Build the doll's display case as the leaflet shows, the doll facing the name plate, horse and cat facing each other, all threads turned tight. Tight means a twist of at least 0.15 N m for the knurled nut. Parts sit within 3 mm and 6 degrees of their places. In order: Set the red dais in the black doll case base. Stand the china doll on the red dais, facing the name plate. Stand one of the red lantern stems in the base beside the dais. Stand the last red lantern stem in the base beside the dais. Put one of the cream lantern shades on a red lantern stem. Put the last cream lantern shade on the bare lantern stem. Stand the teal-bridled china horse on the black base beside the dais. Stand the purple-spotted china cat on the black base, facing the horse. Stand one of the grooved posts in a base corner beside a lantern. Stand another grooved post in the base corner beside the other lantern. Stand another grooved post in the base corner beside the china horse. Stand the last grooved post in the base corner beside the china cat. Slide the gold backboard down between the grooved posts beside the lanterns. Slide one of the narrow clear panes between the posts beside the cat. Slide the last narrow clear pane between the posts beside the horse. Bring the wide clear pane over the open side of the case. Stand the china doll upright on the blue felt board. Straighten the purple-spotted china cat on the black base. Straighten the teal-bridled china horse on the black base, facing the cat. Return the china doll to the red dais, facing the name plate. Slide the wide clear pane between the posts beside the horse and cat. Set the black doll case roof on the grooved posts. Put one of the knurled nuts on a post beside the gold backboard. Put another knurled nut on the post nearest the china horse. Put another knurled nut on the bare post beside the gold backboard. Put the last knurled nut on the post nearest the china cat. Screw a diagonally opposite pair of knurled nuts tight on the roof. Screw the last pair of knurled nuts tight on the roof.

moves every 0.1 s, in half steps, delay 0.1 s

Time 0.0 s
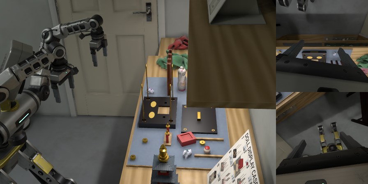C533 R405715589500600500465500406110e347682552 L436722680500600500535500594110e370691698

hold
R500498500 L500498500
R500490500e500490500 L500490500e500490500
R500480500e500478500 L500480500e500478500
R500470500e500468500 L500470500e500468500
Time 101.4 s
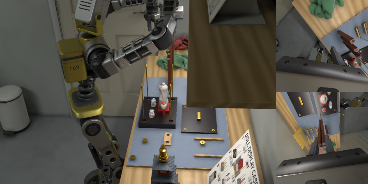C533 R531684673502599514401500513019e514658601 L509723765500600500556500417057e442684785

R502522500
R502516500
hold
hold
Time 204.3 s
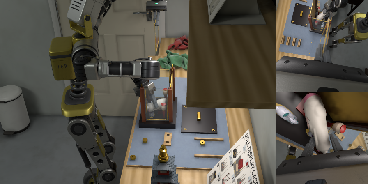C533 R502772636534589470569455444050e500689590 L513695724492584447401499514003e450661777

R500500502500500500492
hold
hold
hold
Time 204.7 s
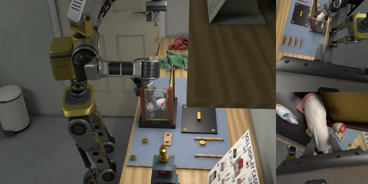C533 R502772636534589470569455444044e500689590 L513695724492584447401499514003e450661777

hold
R502488502
R502476502
R502470504
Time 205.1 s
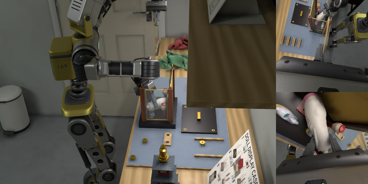C533 R502770636534589470569455444044e500689590 L513695724492584447401499514003e450661777

R505468507
R507466509
R507470507
R504482503
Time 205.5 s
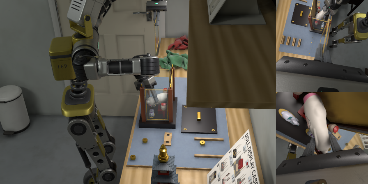C533 R503763637534589470569455444044e500685590 L513695724492584447401499514003e450661777

hold
R500498500
hold
R500494500
R500468500
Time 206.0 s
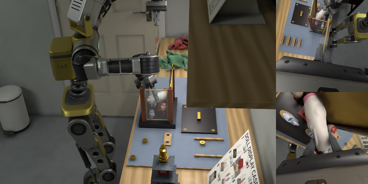C533 R503762638534589470569455444044e500683590 L513695724492584447401499514003e450661777

R500438500
R500414500
R498400500
R500394500
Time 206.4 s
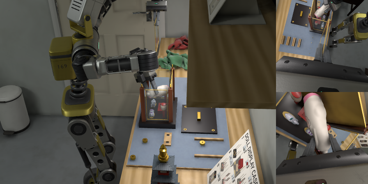C533 R504749638534589470569455444044e498676587 L513695724492584447401499514003e450661777

R500396500
R500416500500502500500
R500436500498506502500
R498456496497516506500e485462508
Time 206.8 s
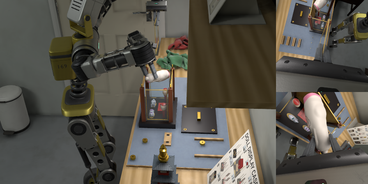C533 R503728638534589470569455443044e494665584 L513695724492584447401499514003e450661777

R493468495495526511500e484456514
R491470491494530513500e480452517
R488470487496532513500e481460510
R486472482498534512500e484472500
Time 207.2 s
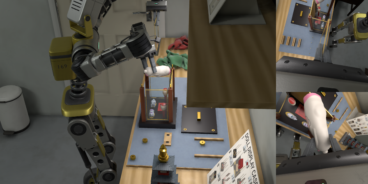C533 R502719636521590462562458434044e490656586 L513695724492584447401499514003e450661777

R483474478498534512500e479472495 L500500500
R485476474498534512500e480478488
R484480472500534514500e485490480
R486486471502534514500e483486480
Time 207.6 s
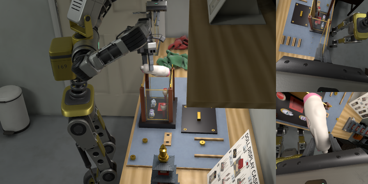C533 R499713632501591458547462420044e486650585 L513695724492584447401499514003e450662777

R488490471502534514500e484488482
R491492475500534514500e491500479
R493496479502534514500e497510478
R496498482504534514500e499512478
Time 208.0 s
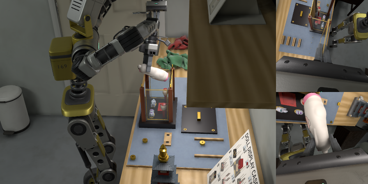C533 R496711625477590462525468409044e483649579 L513695724492584447401499514003e450661777

R498498484504532514500e499514478
R500500484504532514500e499516478
R502500486506534513500e497516476
R502500488506534513500e497516474
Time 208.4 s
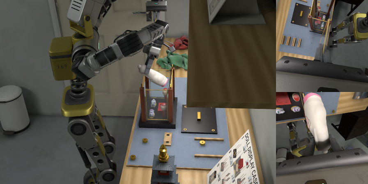C533 R495711622461588472507472404044e483652575 L513695724492584447401499514003e450661777

R504500487506532513500e497518474
R506502487508532513500e495518472
R507502489510534513500e492518471
R507500489509534511500e492522469
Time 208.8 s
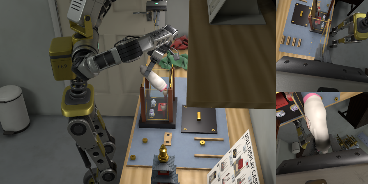C533 R496711619445583491482478404044e481657567 L513695724492584447401499514003e450661777

R509502489509532511500e492528467
R513502488509532511500e490526469
R514502486511534511500e486522470
R514504486511534511500
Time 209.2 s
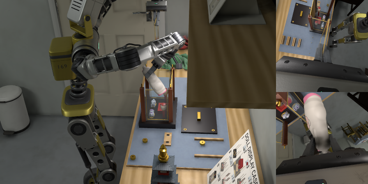C533 R498712616439579509462482409044e480661562 L513695724492584447401499514003e450662777

R516504486511532509500
R518504486511532509500
R520506483513534508500
R522508481513534506500
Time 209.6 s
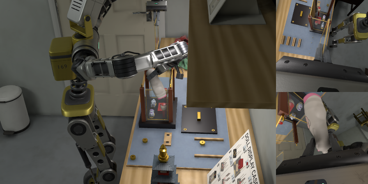C533 R503713613439571535439486422044e475668553 L513695724492584447401499514003e450662777

R524506479513534506500
R527506476513532504500e479518474
R531508474515532504500e479520476
R536512469515534504500e481532476
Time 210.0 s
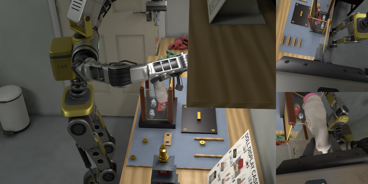C533 R508714609447565555423490437044e471671549 L513695724492584447401499514003e450661777

R538514465515534504500e481536476
R542518462514534502500
R543522460514534502500
R545528458514534500500
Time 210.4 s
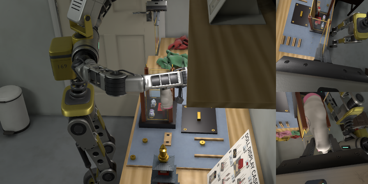C533 R516718601462556574409494458044e467678544 L513695724492584447401499514003e450661777

R545534458514534500500
R543544460514532500500
R540550465514532498500
R536558469514534498500
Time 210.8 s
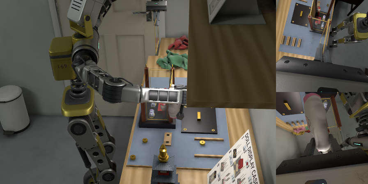C533 R526725592482546587402496482044e465684542 L513695724492584447401499514003e450661777

R533562472514536498500
R527568476514534496500
R524572483514534496500
R519576490514534496500e494530497
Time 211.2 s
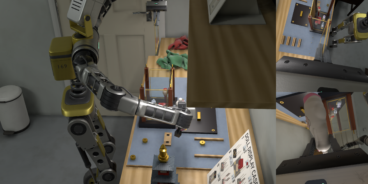C533 R533739586507537593400499508044e463692540 L513695724492584447401499514003e450661777

R515576492512532497500e498528500
R507572495508522497500
R502562498504512498500
R500536500
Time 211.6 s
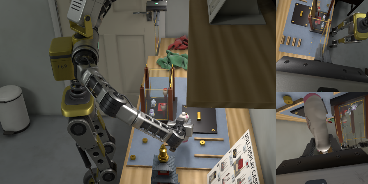C533 R537756584529528592405500530044e463699540 L513695724492584447401499514003e450662777

R500510502
hold
hold
hold
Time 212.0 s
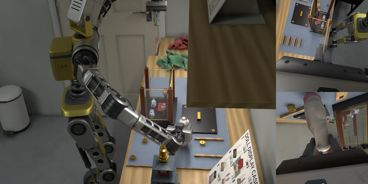C533 R537761584531527591405500532044e464701541 L513695724492584447401499514003e450662777

R500506500
R500512500
R500514500
R500516500
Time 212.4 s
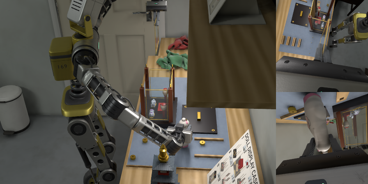C533 R537763584531527591405500532044e464702542 L513695724492584447401499514003e450662777

R500516500
R498514500
hold
R500502500
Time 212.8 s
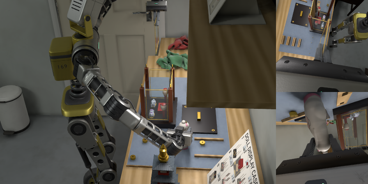C533 R537766584531527591405500532044e466704543 L513695724492584447401499514003e450662777

hold
hold
R500502500500502500531
hold
R500500500500500500500
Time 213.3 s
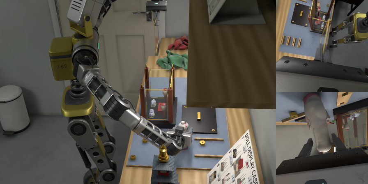C533 R537766584531527591405500532074e466704543 L513695724492584447401499514003e450662777

R500500500
hold
hold
hold
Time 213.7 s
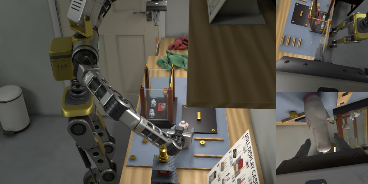C533 R537766584531527591405500532075e466704543 L513695724492584447401499514003e450662777

hold
hold
hold
hold
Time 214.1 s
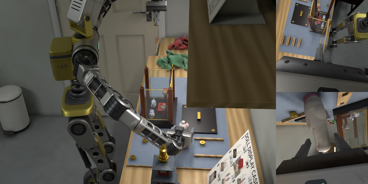C533 R537766584531527591405500532075e466704543 L513695724492584447401499514003e450662777

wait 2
R500468500
R500432500
R500408498496500502500
R500402500490498503500e461448475
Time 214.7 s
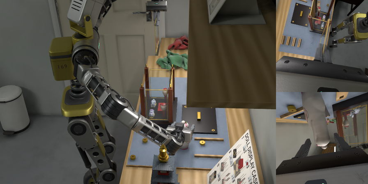C533 R537759584531527591405500532075e463700540 L513695724492584447401499514003e450662777

R497402506481496506500e459452477
R494408513471496510497e460458485
R491414525467496510497
R487422540465494510495
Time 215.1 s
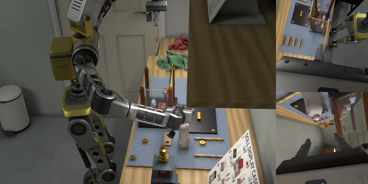C533 R536735586527544585405500530072e452688535 L513695724492584447401499514003e450661777

R479434555465494510500
R475444570465496510493
R468456579465496510500e522460513
R464468581465494510494e531450520
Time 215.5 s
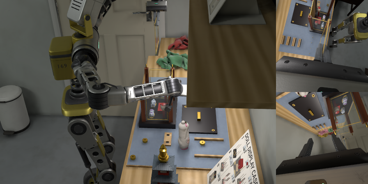C533 R532722597520565573404501526060e452684535 L513695724492584447401499514003e450661777

R460480580465496510500e536446526
R457488578465496508494
R453500576465494508500
R449510573467494508494
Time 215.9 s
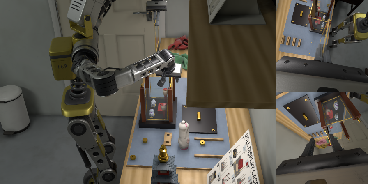C533 R523717615513584553403501523048e459672541 L513695724492584447401499514003e450661777

R446526567467496508500
R443542562465496508500e549440568
R444560551465496506500e550446578
R448574539465496506500e553460584
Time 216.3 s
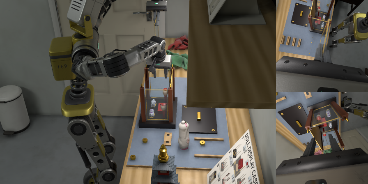C533 R511723630505596529402500519042e470659554 L513695724492584447401499514003e450661777

R459588523467496506500e561488583
R470596514467494506497e567514582
R477600507465494506497e568528590
R486602502466496504500e563544587
